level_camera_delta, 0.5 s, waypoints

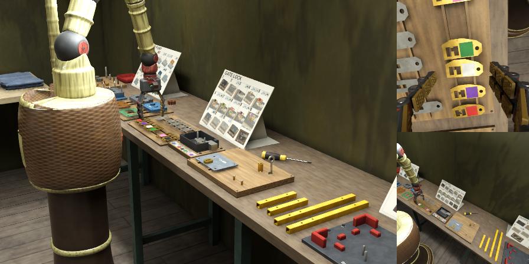R -232 731 2350, 0 100 0, -91 0 -42, 93. Base. Camera 801, 0 33 94, 100 1 0

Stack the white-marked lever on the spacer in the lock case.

R494550506500496501500 B500500500
